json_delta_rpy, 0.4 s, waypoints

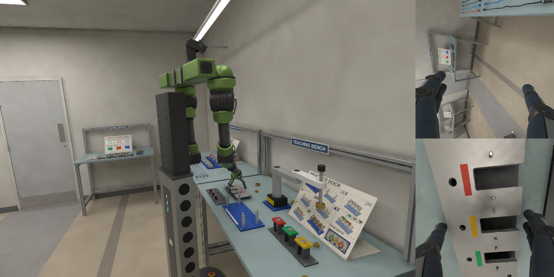R 438 166 854, 0 0 -100, -97 25 0, 126, tips 0 -75 145, 12 74 147, -12 74 147. L 94 632 1133, 3 81 -58, -2 -58 -82, 126, tips 0 75 145, 12 -74 147, -12 -74 147. Base. Camera -520 -1128 1522, 48 86 -16, 87 -49 -6

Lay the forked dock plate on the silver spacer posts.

{"right": {"position": {"x": 1.2, "y": 0.0, "z": -0.7}, "grip": 0.80, "thumb": {"thumb_x": 0.0, "thumb_y": 12.6, "thumb_z": 0.1}, "index": {"index_x": 0.0, "index_y": -13.7, "index_z": -0.3}, "middle": {"middle_x": 0.0, "middle_y": -14.0, "middle_z": -0.2}}, "left": {"position": {"x": -0.6, "y": -0.9, "z": 0.5}}}
